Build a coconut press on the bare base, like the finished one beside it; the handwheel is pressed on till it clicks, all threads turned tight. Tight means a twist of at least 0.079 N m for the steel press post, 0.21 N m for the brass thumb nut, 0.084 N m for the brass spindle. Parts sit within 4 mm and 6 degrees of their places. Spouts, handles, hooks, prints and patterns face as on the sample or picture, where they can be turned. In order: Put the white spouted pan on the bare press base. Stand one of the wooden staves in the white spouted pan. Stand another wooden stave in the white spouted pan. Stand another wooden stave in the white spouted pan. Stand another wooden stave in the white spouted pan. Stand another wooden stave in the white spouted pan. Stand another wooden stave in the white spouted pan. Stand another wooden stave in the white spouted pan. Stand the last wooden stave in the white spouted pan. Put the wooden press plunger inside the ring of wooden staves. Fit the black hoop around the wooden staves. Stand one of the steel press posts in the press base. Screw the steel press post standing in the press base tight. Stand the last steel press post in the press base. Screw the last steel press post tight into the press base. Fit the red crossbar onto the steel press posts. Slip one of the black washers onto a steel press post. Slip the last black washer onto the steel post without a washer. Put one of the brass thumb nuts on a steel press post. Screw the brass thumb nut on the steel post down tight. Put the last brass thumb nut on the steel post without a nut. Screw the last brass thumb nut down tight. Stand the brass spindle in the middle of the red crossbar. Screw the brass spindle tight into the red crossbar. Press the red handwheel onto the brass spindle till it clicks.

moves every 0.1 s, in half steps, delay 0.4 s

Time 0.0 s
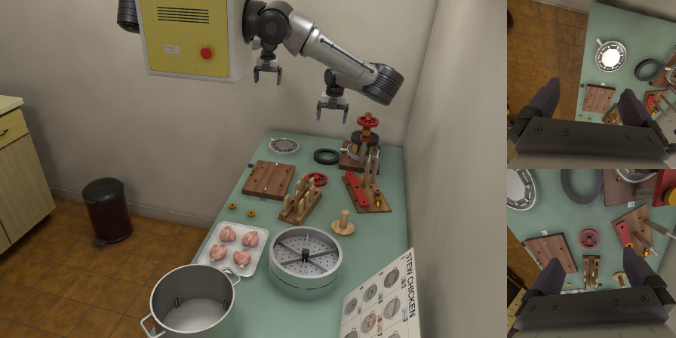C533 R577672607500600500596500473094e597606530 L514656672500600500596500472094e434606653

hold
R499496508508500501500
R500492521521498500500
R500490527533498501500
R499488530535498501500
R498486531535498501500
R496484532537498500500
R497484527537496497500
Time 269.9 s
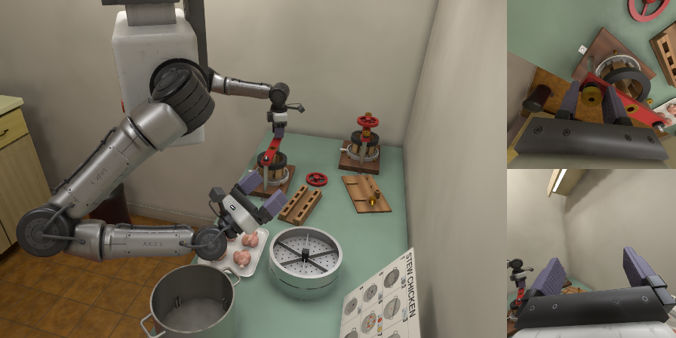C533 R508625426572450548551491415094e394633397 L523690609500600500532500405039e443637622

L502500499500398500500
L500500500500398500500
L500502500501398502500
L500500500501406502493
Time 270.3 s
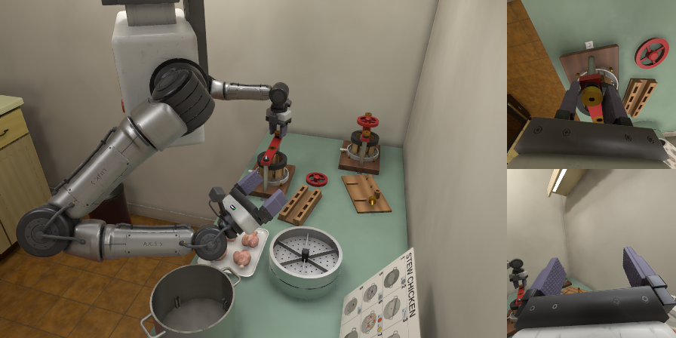C533 R508624426572450548551491415094e394633397 L523690610500600500589500455039e442643616

L500500500500438500500
L500500500502472499493
L500500500502492499493
L500500500500500500493
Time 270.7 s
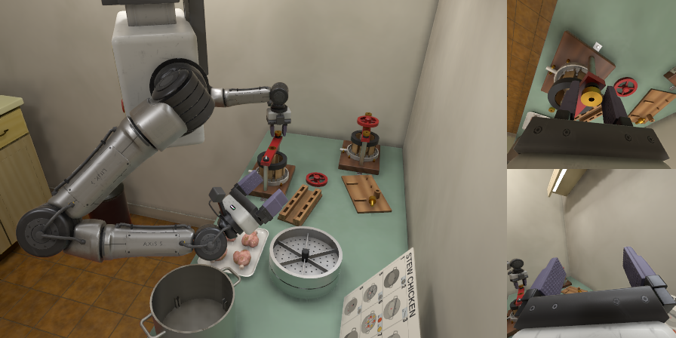C533 R508624426572450548551491415094e394633397 L524690609500600500596500530039e442651609

hold
hold
L500500500500500500493
hold
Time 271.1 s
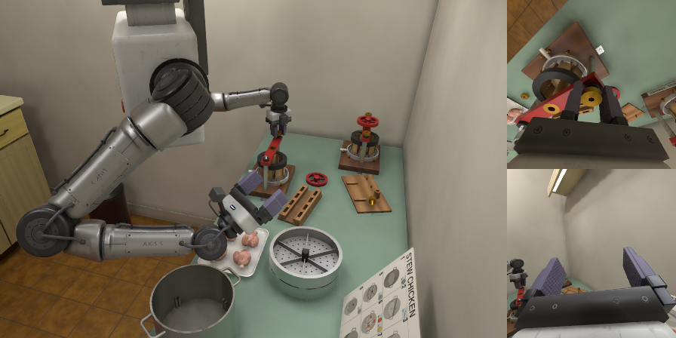C533 R508624426572450548551491415094e394633397 L523690610500600500587500549030e442652607

hold
L500500500500544500500
L500500500500586500500e497468540
L500500500500600500500
L500500500500602500500
L500500500500602500500
L500500500500602500500
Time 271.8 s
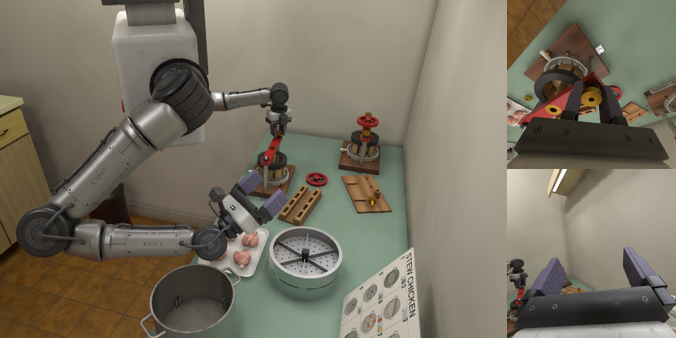C533 R508624426572450548551491415094e394633397 L523690610500600500596500528030e442649611

L500500500500602500500
L500500500500602500500
L500500500500600500500
L500500500500602500500
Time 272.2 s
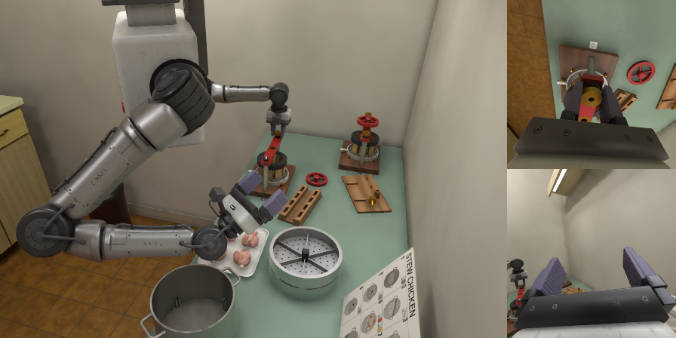C533 R508624426572450548551491415094e394633397 L524690610500600500588500453030e442641618

L500500500500602500500
L500500500500602500500
L500500500500602500500
L500500500500602500500
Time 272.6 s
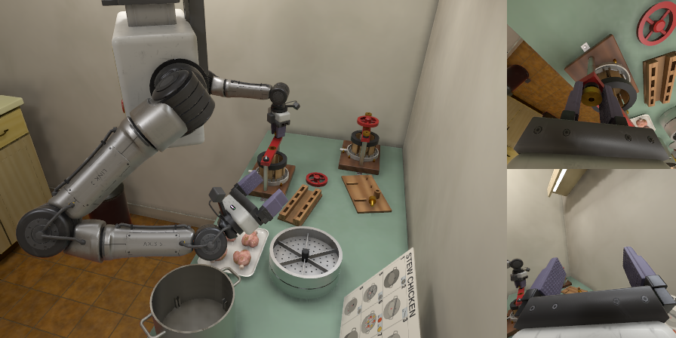C533 R508624426572450548551491415094e394633397 L524690609500600500530500405030e443635623

L500500500500602500500
L500500500500602500500
L500500500500602500500
L500500500500602500500
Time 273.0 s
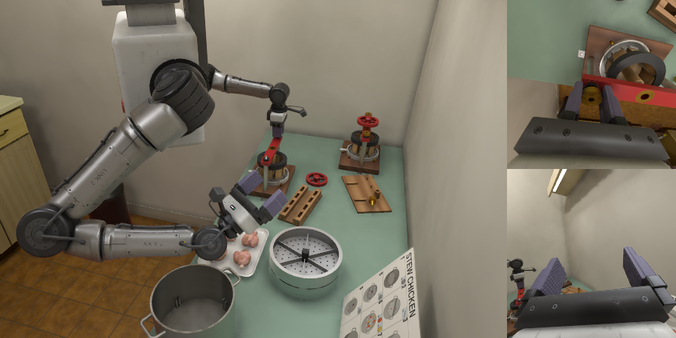C533 R508624426572450548551491415094e394633397 L524690609500600500455500411030e445631626

L500500500500602500500
L500500500500602500500
L500500500500602500500
L500500500500602500500
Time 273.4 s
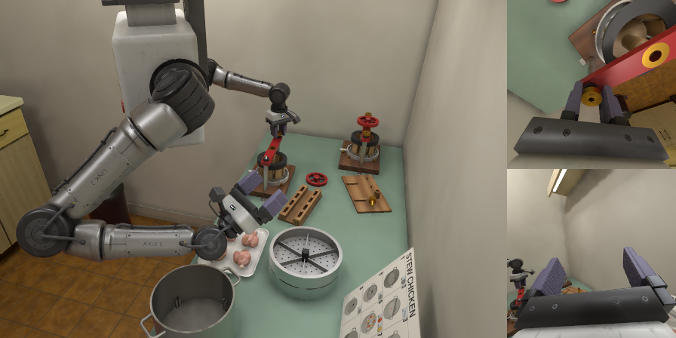C533 R508624426572450548551491415094e394633397 L524690609500600500405500468030e446626629

L500500500500602500500
L500500500500600500500
L500500500500602500500
L500500500500596500510
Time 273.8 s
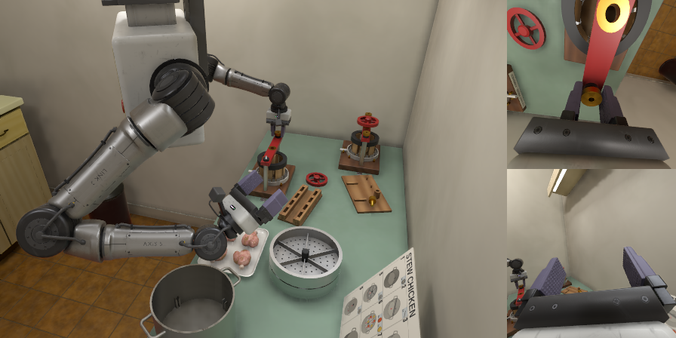C533 R508624426572450548551491415094e394633397 L523690609500600500410500544030e447623630

L500500500500564500509
L500500500500528500500
hold
hold
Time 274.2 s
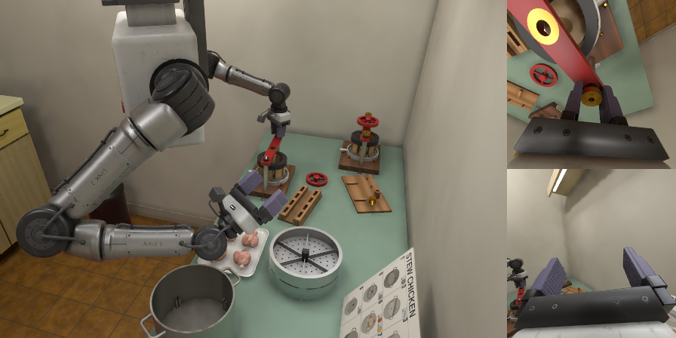C533 R508624426572450548551491415094e394633397 L523690609500600500465500594030e448620631

hold
hold
hold
L500500500500458500500
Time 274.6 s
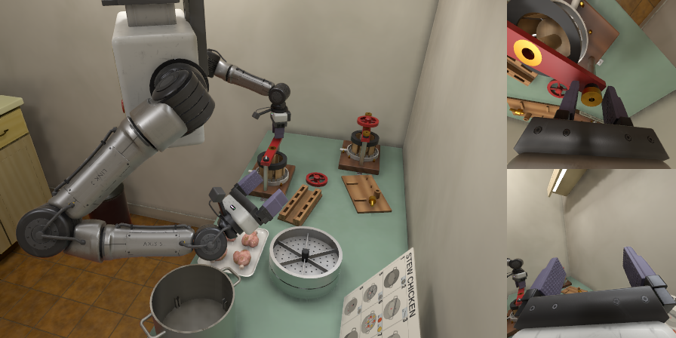C533 R508624426572450548551491415094e394633397 L523690609500600500486500599039e449620632

L500500500500414500500
L500502500500400500500
L500502500500398500500
L500500500500398500500
L500500500500398500500
L500500500500398500500
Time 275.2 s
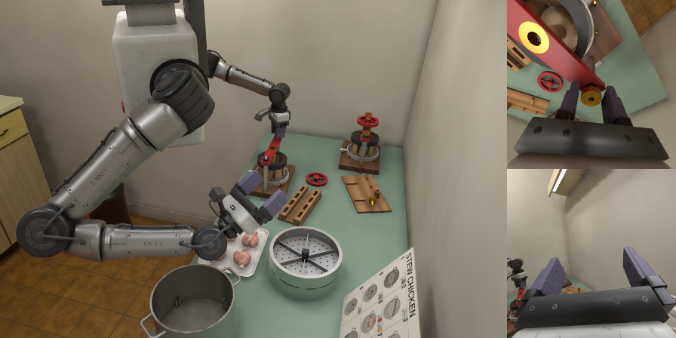C533 R508624426572450548551491415094e394633397 L523690609500600500447500585039e448622631

L500500500500398500500
L500500500500398500500
L502500499500398500500
L500500500501398502500e496512493
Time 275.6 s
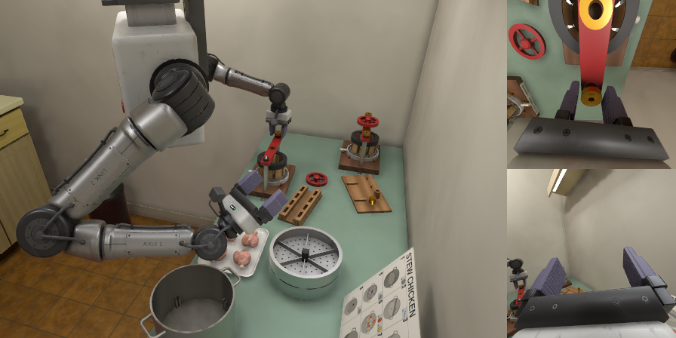C533 R508624426572450548551491415094e394633397 L523691609500600500403500523039e446625629

L500500500500400500500
L500500500500398500500
L499502498500398500500
L500500500500398500500
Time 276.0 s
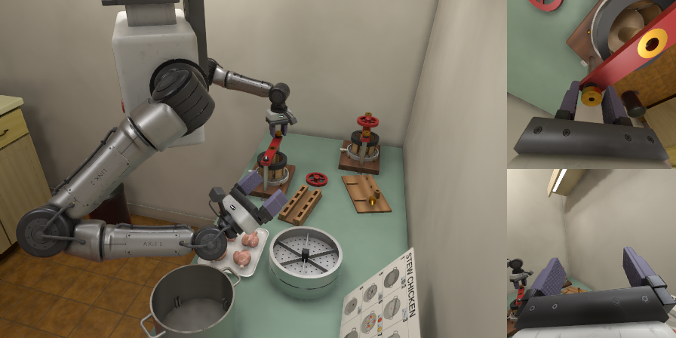C533 R508624426572450548551491415094e394633397 L524690609500600500414500448039e445628627

L500500500500398500500
L500500500500398500500
L500500500500398500500
L500500500500398500500
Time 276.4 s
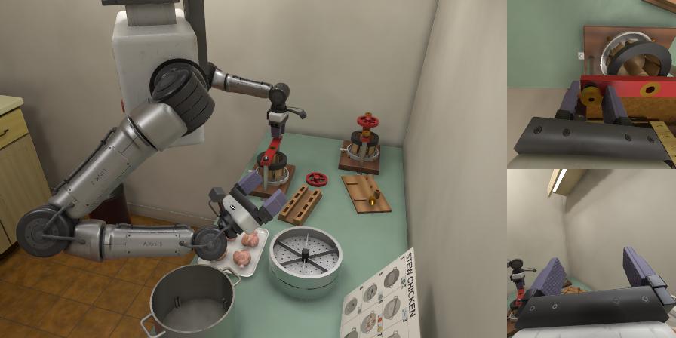C533 R508624426572450548551491415094e394633397 L523691609500600500475500403039e444633625

L500502500500398500500
L500500500500398500500
L500500500500400500500
L499500498500398500500
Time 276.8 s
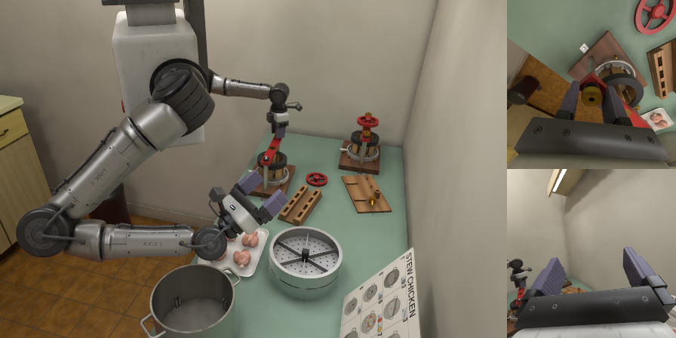C533 R508624426572450548551491415094e394633397 L523690610500600500550500413039e443638621

L502500499500398500500
L502500499500398500500
L500500500501404502493e502528469
L497502500501438502500
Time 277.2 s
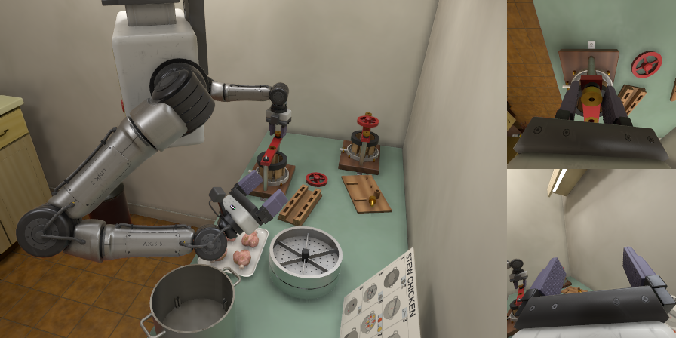C533 R508624426572450548551491415094e394633397 L523690610500600500596500473039e442645615

L500500500500474500493
L503500500500492500500
L500500500500498500493
L500500500
